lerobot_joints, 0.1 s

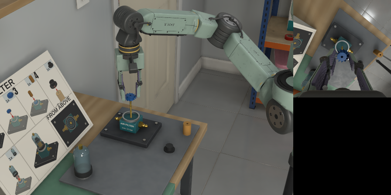R joints 70 108 -72 94 -70 105 -67, 688 -168 166, 0 0 -100, -99 -12 -1, 35. Torso joints 564. Base. Camera 697 993 890, -4 -84 -54, -100 6 -1
{"j1.pos": 70.5, "j2.pos": 108.3, "j3.pos": -72.5, "j4.pos": 94.2, "j5.pos": -69.8, "j6.pos": 104.9, "j7.pos": -67.5, "grip.pos": 29, "t1.pos": 563.8, "forward.pos": 0.0, "left.pos": 0.0, "turn_left.pos": 0.0}

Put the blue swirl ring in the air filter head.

{"j1.pos": 70.7, "j2.pos": 107.8, "j3.pos": -73.0, "j4.pos": 94.9, "j5.pos": -70.2, "j6.pos": 104.3, "j7.pos": -67.2, "grip.pos": 21, "t1.pos": 563.8, "forward.pos": 0.0, "left.pos": -0.1, "turn_left.pos": 0.0}
